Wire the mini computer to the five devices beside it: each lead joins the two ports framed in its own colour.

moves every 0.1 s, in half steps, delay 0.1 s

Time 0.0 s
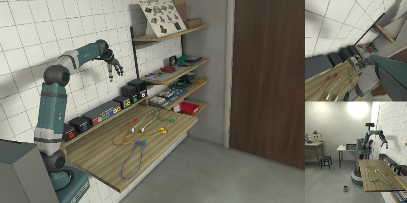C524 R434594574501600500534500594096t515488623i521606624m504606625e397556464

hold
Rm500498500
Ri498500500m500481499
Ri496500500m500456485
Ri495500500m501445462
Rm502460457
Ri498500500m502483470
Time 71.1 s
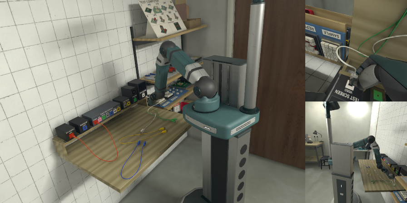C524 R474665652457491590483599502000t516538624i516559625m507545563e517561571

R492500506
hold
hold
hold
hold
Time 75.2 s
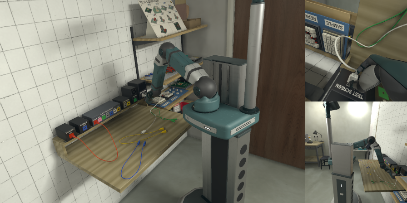C524 R468664657454493589486599501010t515530624i515565625m507544567e516562571

R510502480m499498504
R522498460i500498500
R535478448499502504500m500500502
R543456442493506507500t500495500i500505500m500501502
R539442438486508507500
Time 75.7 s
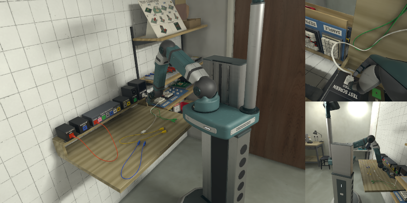C524 R475660646456493590484599499012t515528624i515566625m506542572e519554567

R530442433479506503500m500501502
R514458430473502495500t500498500
R500480428469498486500
R493494430468494482500
R489500431469492481500
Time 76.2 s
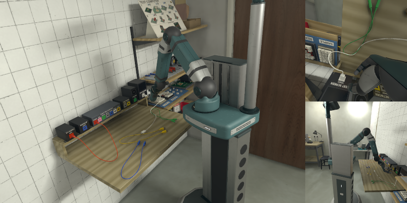C524 R478652628457518589491597476018t515524624i515570625m507543574e524536552

R485504433470492479500
R482506433469490478500
R480508435470490476500
R481508437472488478500
R481510437473488476500
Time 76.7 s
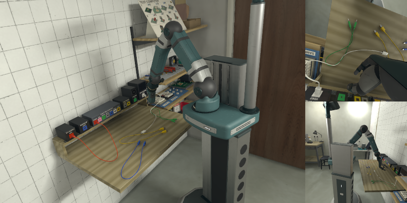C524 R474655610457549576512586451018t515523624i515570625m507543574e524532544

R478512438473488476500
R478512438474488475500
R479514439474488475500
R478514440476488473500
R478516443476486473500
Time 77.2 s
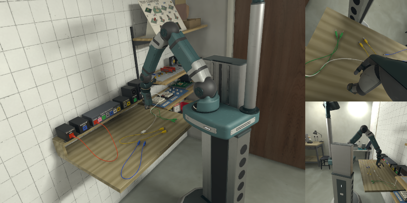C524 R470659594463572558534569437018t515523624i515570625m507543574e517534541

R480518445479486473500
R480518445479488473500
R481518446479488473500
R483522447480486471500
R483524450480486471500
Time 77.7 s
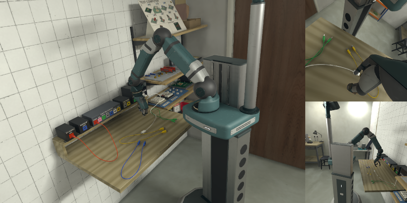C524 R465664578478590538557543430018t515523624i515570625m507543574e506541541

R482528454483488471500
R483534459483490471500
R486538464483490471500
R488544474483492471500
R492546482486494474500
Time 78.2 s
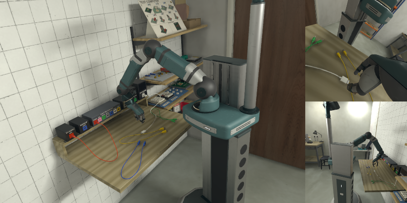C524 R461673565501598521572514432018t515523624i515570625m507543574e492558541

R492542488489496479500
R495532490491498484500
R497518495495498490500
R500506497
hold
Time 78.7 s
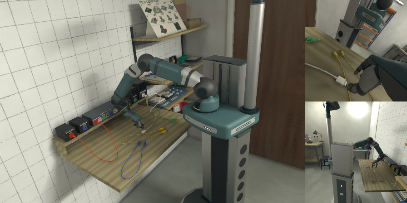C524 R460682562516598513575496434018t515523624i515570625m507543574e485570542

hold
R506504511500504500500
R513510522500508500500
R517516529500508500500
R517518529500508500500
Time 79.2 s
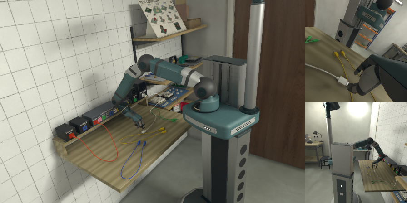C524 R463683566516598512572497431018t515523624i515570625m507543574e487572546

R513526522500508500500
R508530515
R505530507
R503526500
R500518494
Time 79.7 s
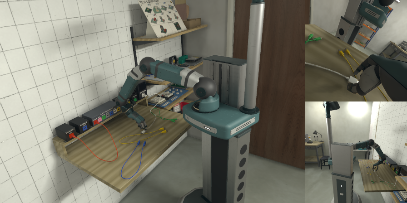C524 R465690570517598511570496429018t515523624i515570625m507543574e487577549

R498512490
hold
hold
hold
Rt499506500i500496500
hold
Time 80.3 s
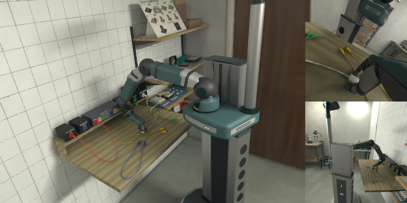C524 R465692569517598512570497429019t516523624i515570625m507543574e486578549

Ri500495500
Rt499506500i500495500
Ri500495500
Rt499506499i500495500
Rt499507499i501495500
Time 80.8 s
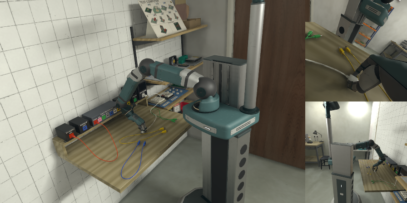C524 R465692569516598512570497429010t516528625i515563626m507543574e486578548

Rt499504499i500497499
Rt500508498i501494498m500500498
Rt500512497i501490497m500500497
Rm500500497
Rt500512497i502490497m500500497
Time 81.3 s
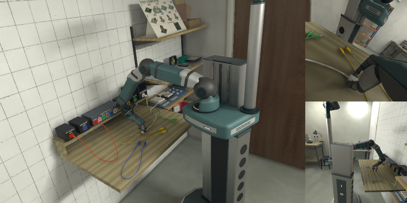C524 R465692569516598512570497429007t516530625i515561625m507543571e486578548

Rm500500497
Rm500500497
Rm500500497
R501494499504504501500t501515496i502487496m500500497
R500476497511510502500t501516495i502487495m500500497
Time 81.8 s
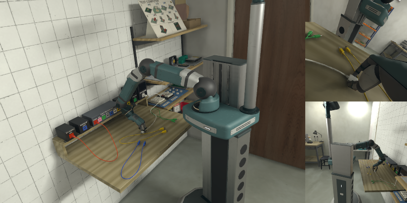C524 R465692569516598512570497429007t516530625i516561625m507544567e486577548

R500460497519518503500t501514496i501488496m500500497
R500454497524524503500t500509498i500492498
R499462499526528504500t500507498i500493498m500501499
R497474500526528504500
R497484500523528504500i501492498
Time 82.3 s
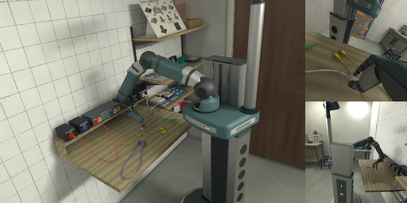C524 R465682569517594529554515417008t516530625i515562626m507544564e490564545

R497490500522530506500
R496492502523530507500
R496494502522532509500
R497494503520532507500
R497496503519532509500
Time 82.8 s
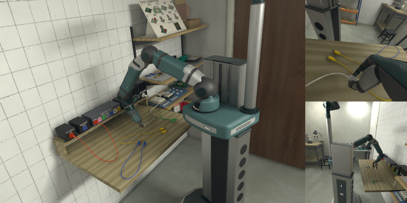C524 R464680569522588543528536411008t516530625i515562626m507544564e492558543

R496496502519532509500
R496498502518532510500
R495498503518532510500
R497498503515534510500
R497498503515534510500
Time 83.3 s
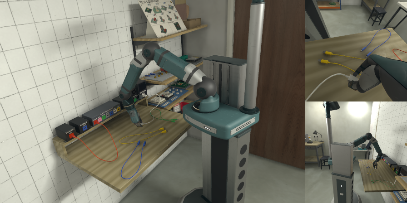C524 R463679570529582549497552415008t516530625i515562626m507544564e495553541

R496498504513534512500
R496500504513534512500
R495500503511534512500
R495500503511534512500
R496500504509534514500
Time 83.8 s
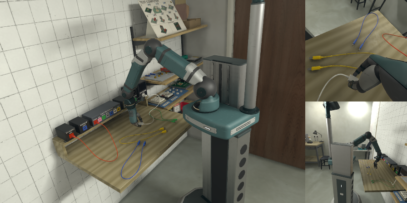C524 R462679571536580548465560428008t516530625i515562626m507544564e497550541

R496500504509536514500
R496498504508536515500
R497500503508534515500
R497500503507534514500
R496500504505534515500
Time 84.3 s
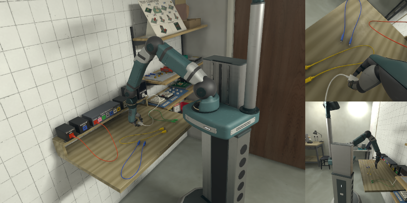C524 R461679572541581542437559449008t516530625i515562626m507544564e500547540

R496500504505534515500
R497500503504534517500t502508499m500500501
R497500503504534517500
R496500504503534518500
R496502504503534518500
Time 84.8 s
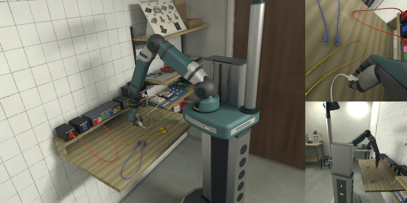C524 R460679572540586531415548478008t517530625i515562626m507544564e502545541

R499502504503534518500
R499502504500534518500
R499502504500534518500
R499504504498534520500
R499504504498532520500
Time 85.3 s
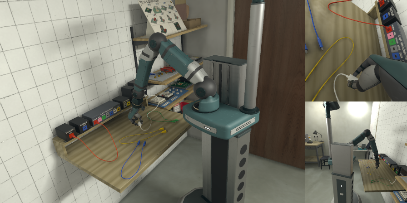C524 R459680573534592520406534505008t517531625i515562626m507544564e504544541

R499506504498532520500
R500508503497532521500
R500510503497532521500
R500514503497530521500
R502522504496530523500
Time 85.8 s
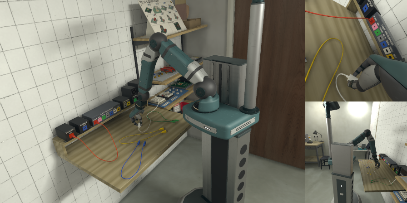C524 R458683574518598509408514536008t517531625i515562626m507544564e504545543

R503528503497528521500t500507498
R501532501497524519500
R503532500497518516500
R503526500498514511500
R503518500498510509500
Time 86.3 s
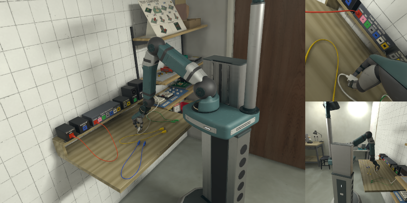C524 R458690574503600503416501554008t516530625i515562626m507544564e500552547

hold
hold
hold
R499502499505490497500t500506498i501493498
R499502499511482494500i501494498m500500501
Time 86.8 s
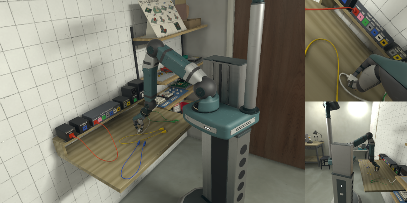C524 R458691574502600503416500555008t516530625i515562626m507544564e499553548

R499502499517476493500t500505499i501495499m500500502
R498502496519472493500m500500503
R500504494521470492500
R500504494521470492500
R501504496521470492500
